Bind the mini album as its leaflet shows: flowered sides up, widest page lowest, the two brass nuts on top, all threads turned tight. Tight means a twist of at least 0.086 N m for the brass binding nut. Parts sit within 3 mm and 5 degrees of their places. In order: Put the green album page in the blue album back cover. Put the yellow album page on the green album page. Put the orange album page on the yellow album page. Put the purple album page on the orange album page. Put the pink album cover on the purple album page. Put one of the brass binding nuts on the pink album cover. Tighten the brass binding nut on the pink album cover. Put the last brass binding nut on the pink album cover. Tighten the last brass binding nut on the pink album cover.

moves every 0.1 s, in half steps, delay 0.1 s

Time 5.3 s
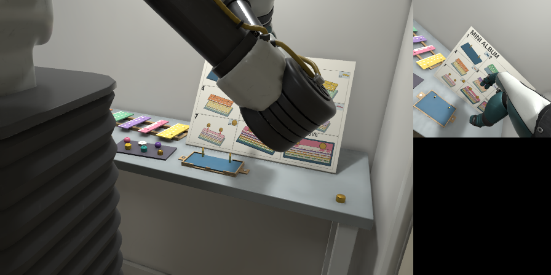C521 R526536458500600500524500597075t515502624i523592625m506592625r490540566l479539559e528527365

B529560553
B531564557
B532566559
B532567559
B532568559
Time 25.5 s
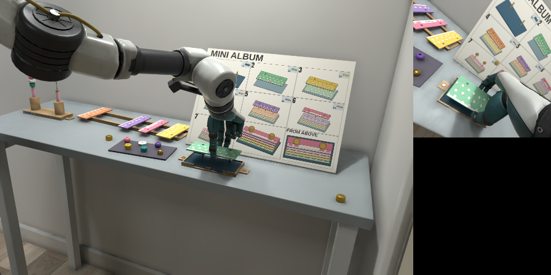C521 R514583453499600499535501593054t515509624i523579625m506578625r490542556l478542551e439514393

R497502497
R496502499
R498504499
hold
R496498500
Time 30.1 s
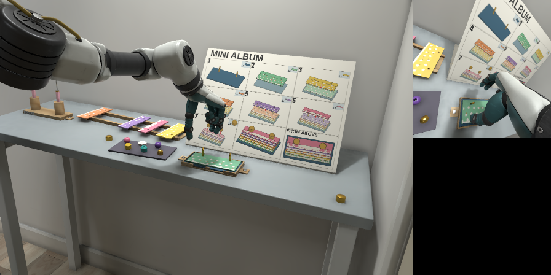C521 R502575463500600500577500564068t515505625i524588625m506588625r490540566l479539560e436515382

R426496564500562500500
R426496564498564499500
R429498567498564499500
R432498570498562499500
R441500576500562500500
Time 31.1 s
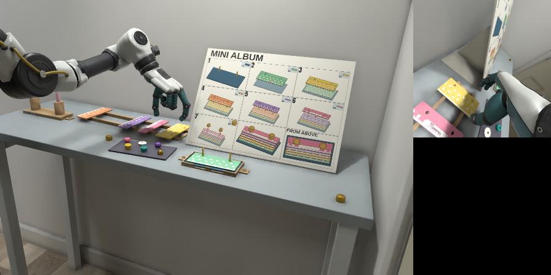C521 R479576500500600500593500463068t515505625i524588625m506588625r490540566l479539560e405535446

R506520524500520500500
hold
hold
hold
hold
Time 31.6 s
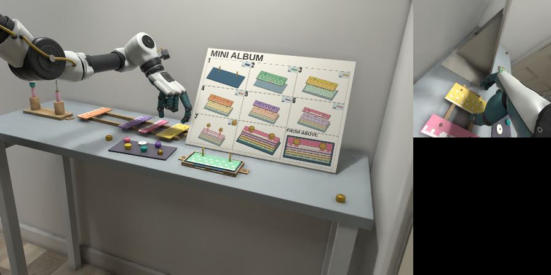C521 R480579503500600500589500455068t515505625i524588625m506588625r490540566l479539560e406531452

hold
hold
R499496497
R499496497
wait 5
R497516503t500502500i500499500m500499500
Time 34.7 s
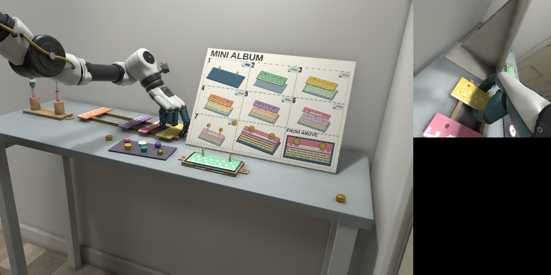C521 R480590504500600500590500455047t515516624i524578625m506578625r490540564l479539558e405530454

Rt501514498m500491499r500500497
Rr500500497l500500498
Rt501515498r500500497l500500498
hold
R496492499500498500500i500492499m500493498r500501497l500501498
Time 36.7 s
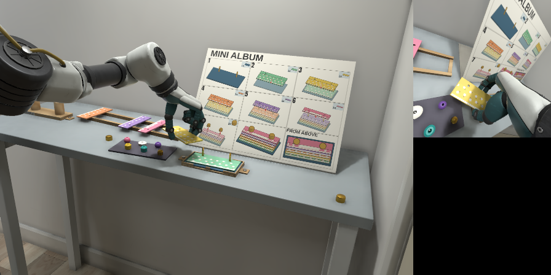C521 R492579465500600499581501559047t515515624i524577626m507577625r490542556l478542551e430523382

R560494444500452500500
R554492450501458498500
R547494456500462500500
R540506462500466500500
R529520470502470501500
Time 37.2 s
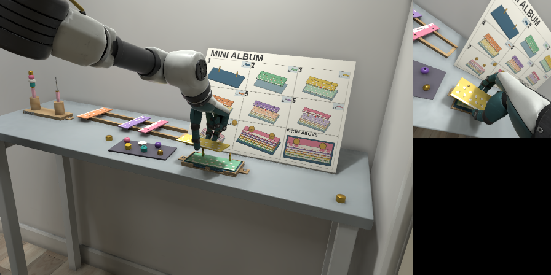C521 R507578451500600499550501586047t515515624i524577626m507577625r490542556l478542551e440503377

R513522483502480501500
R502510494500490500500
hold
hold
R496496499
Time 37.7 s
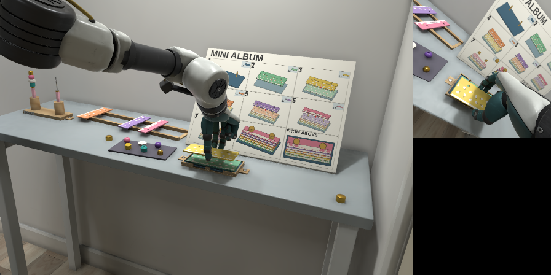C521 R511582448500600500537500593047t515515624i524577626m507577625r490542556l478542551e440507382

hold
hold
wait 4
R496494500
hold
hold
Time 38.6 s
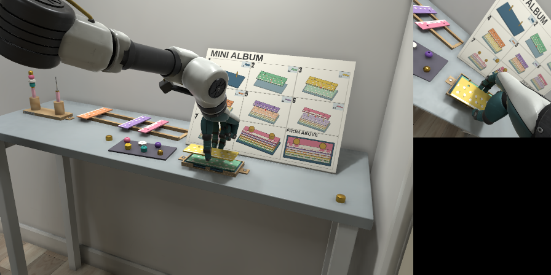C521 R511582447500600500537500593047t515515624i524577626m507577625r490542556l478542551e440507382

hold
R503496514
R509498527
R508500535
R506502530500500500500
R502502518
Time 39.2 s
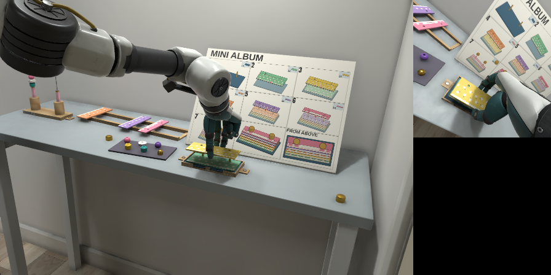C521 R513582452500600500537500593047t515515624i524577626m507577625r490542556l478542551e439513390

R500502506t502515498m499492498r500501500
R496502499
R496502499
R496504499
R497502501
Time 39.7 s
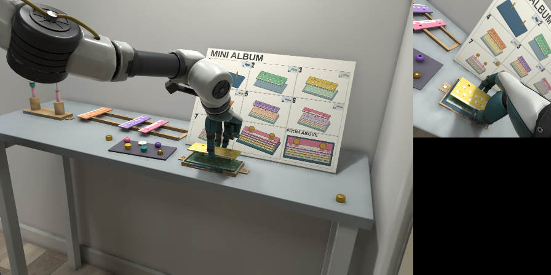C521 R513584454500600500537500593047t516515624i524577626m506577625r490543556l478542551e439514392

R496500500
R496498500
hold
hold
hold
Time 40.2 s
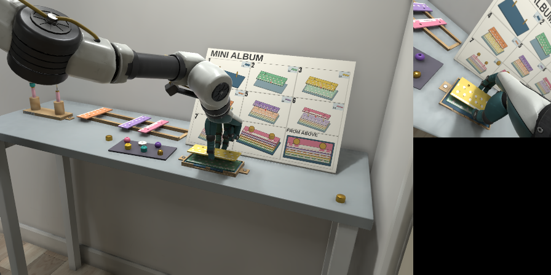C521 R513585454500600500537500593047t516515624i524577626m506577625r490543556l478542551e438515392

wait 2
R496500499
R496504499t500515498
R498508499
R497508501
R496508500
R496506500
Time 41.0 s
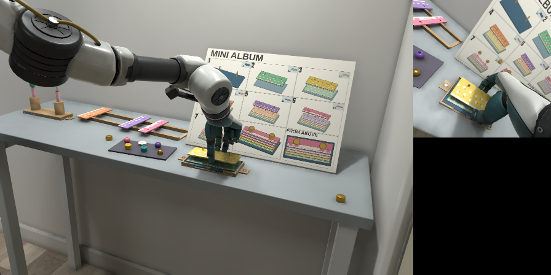C521 R513587454500600500537500593047t516515624i524577626m506577625r490543556l478542551e438516394

R496502499
hold
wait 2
Rt500508499i500496499m500496499
Rt500499500i500499500m500499500
Rt500498500i500502500m500502500
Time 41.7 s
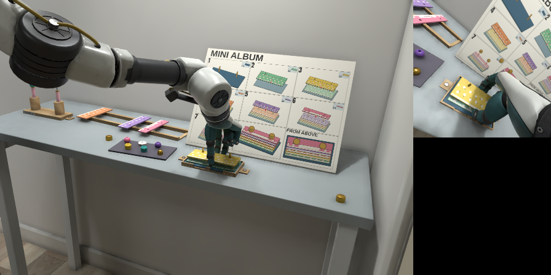C521 R513588454500600500537500593047t516515624i524577625m506577625r490543556l478542551e438517395

Rt500496500i500505500m500504500
Rt500494500i500508500m500508500r500499502l500499501
Rt500495500r500498504l500500503
Rt500498500i500503500m500504500r500499503l500499503
Rr500499506l501498506
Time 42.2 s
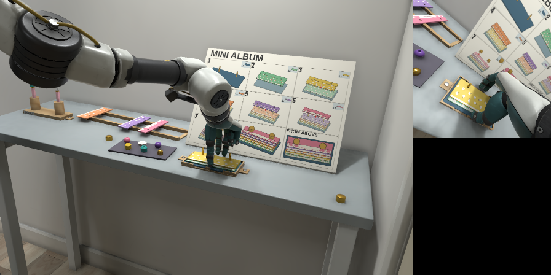C521 R513588454500600500537500593062t515508624i524585626m506585625r490541559l478541553e438517395

Rr500499505
Rr500499505l500500503
Rl500500502
Rr500500502
hold
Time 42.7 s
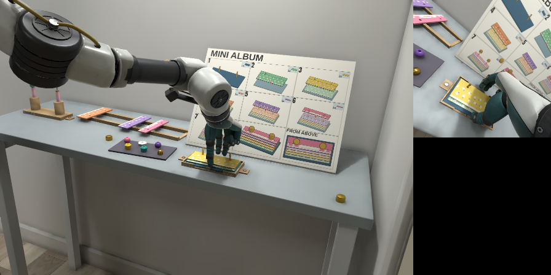C521 R513588454500600500537500593061t515508624i524585625m506585625r490540566l478539559e438517395

R496492499500502500500
R498470499500508500500
R496446499500516500500
R490428505500528500500
R481428510500538500500
R471434519500542500500
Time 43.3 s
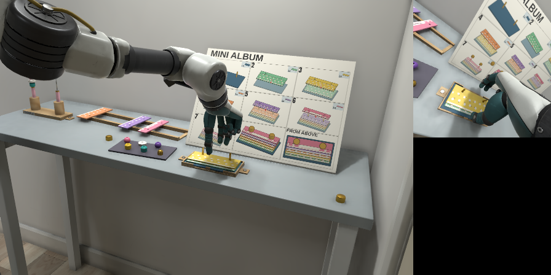C521 R512577454500600500553500585061t515508624i524585625m506585625r490540566l478539559e439510384

R461448530500542500500
R451458539502542501500
R442466546502548501500
R433470551500552500500
R426472557500558500500
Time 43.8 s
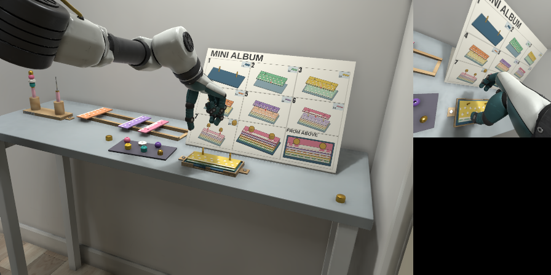C521 R502568462500600500578500563061t515508624i524585625m506585625r490540566l478539559e439507379

R428470558500556500500
R435474552500550500500
R447480544500542500500
R463488529500528500500
hold
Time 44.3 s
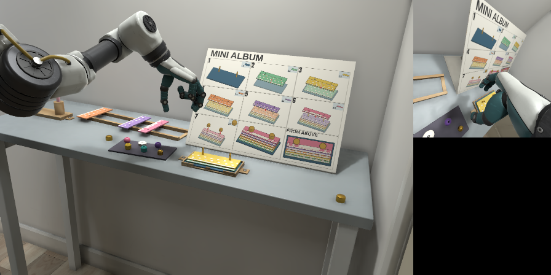C521 R487562475501600501597499526061t516508624i524585625m506585625r490540566l478539559e427531396

R495496502497502501500
hold
hold
B500502502
B501511513
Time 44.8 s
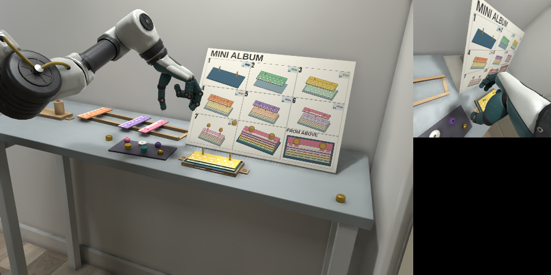C521 R486562475500600500597500523061t516508624i524585625m506585625r490540566l478539559e424534401

B503526531
B504541548
B504551559
B504553561
B504547555
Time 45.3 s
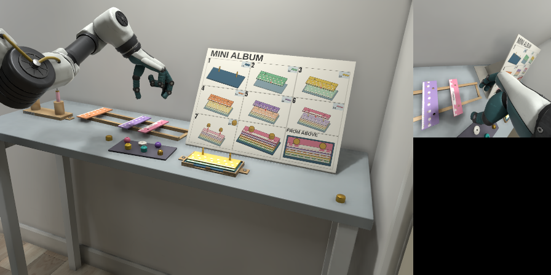C521 R459561506500600500593500537061t516508624i524585625m506585625r490540566l478539559e411534420

B503537544
B502519524
hold
hold
hold
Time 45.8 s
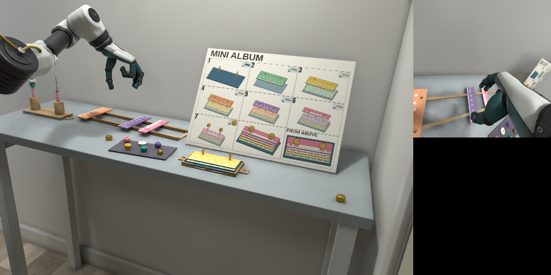C521 R439562525500600500588500547061t516508624i524585625m506585625r490540566l478539559e398533437

hold
hold
hold
hold
hold
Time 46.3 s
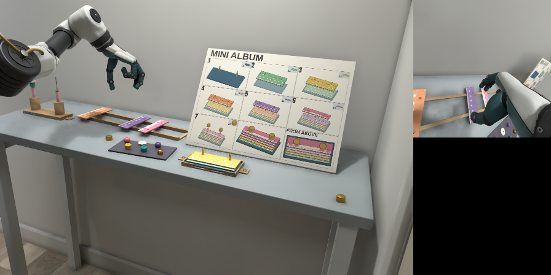C521 R438562525500600500588500547061t516508624i524585625m506585625r490540566l478539559e397534437

hold
hold
R493498502500504500500
R472506511500520500500
R448516523500540500500
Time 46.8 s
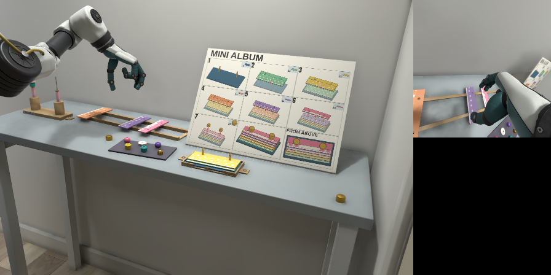C521 R439562525500600500589500545061t516508624i524585625m506585625r490540566l478539559e397534438

R427524534500556500500
R421528538500562500500
R419530537500564500500
R417530537498564499500
R418528535498564499500
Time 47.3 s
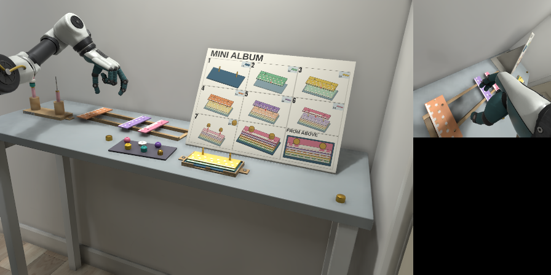C521 R422569533500600500600500499061t516508624i524585625m506585625r490540566l478539559e373544458

R422528534499562497500
R439534526501552498500
R457538518500538500500
R478528507500522500500
R491508501
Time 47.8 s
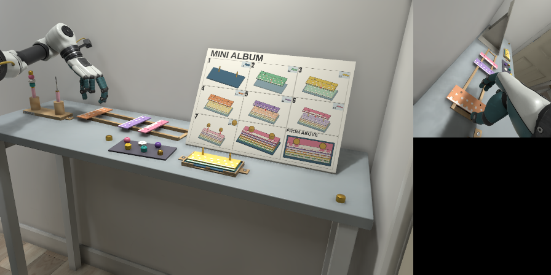C521 R407578540500600500590499457061t516508624i524585625m506585625r490540566l478539559e357540475

hold
hold
hold
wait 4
R500498500
hold
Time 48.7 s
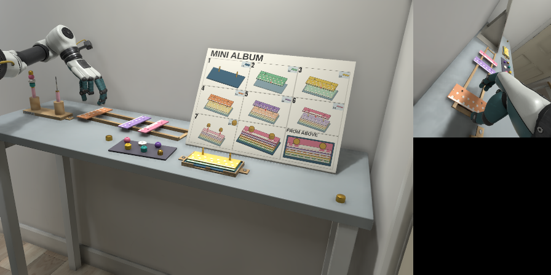C521 R407578540500600500590499455061t516508624i524585625m506585625r490540566l478539559e356539477

hold
hold
R498516499t499504500i500496500m500496500
R499534497502500501500t500505500i499498500m500498500
R499544497t500504500i500497500m500497500
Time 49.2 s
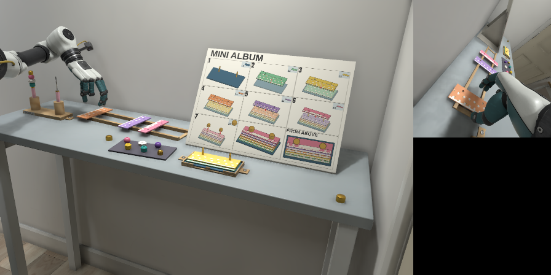C521 R407581541500600500590499455058t515510624i524583625m506583625r490540566l478539559e356539477

R499540497t500505500i499498500m500498500
R499530497500500500500t499500500i500499500m500499500
R496522499t500499500
hold
Rt500499500
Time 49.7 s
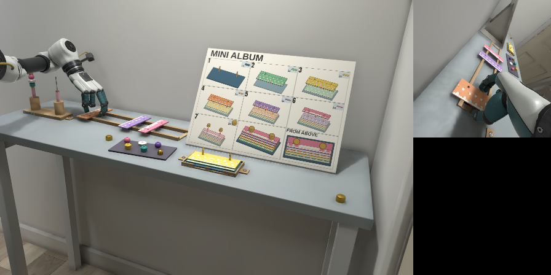C521 R407590541500600500590500455053t515513624i524581625m506582625r490540566l478539559e356539476

R499496497
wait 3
Rt500505500i500495500m500495500
hold
Rt500505500i500495500m500495500
Rt500504500i500495500m500495500
